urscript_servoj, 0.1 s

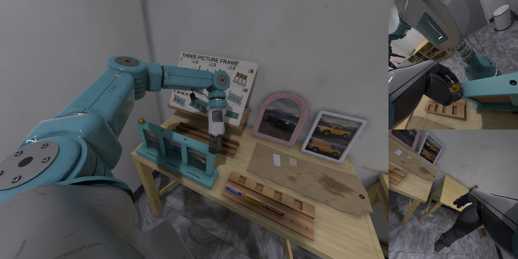R joints 66 90 -48 139 69 -73 53, 396 -334 283, 0 0 -100, 100 0 0, 96, tips 15 -12 123, 21 106 124, 4 106 125. L joints 104 59 -109 82 131 -89 -110, 429 336 194, 0 -1 -100, 60 80 0, 19, tips 18 -32 123, 25 -67 125, 5 -66 123. Torso joints 316. Base. Head 51 39. Camera 120 66 603, 49 60 -64, 77 -64 0
servoj([1.1466, 1.5660, -0.8462, 2.4308, 1.2057, -1.2779, 0.9167]) # right
rq_move(0) # right
set_thumb([0.015, -0.012, 0.123]) # right
set_index([0.021, 0.106, 0.124]) # right
set_middle([0.004, 0.106, 0.125]) # right
servoj([1.8066, 1.0319, -1.9055, 1.4312, 2.2895, -1.5482, -1.9194]) # left
rq_move(205) # left
set_thumb([0.018, -0.032, 0.123]) # left
set_index([0.025, -0.067, 0.125]) # left
set_middle([0.005, -0.066, 0.123]) # left
set_torso([0.316])
set_base([0.000, 0.000, 0.0000])
set_head([0.8826, 0.6876])

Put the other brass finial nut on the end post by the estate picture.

servoj([1.8091, 1.0343, -1.9068, 1.4402, 2.2845, -1.5411, -1.9106]) # left
rq_move(177) # left
set_thumb([0.015, -0.024, 0.123]) # left
set_index([0.025, -0.071, 0.125]) # left
set_middle([0.005, -0.069, 0.122]) # left
set_base([0.000, 0.000, -0.0001])
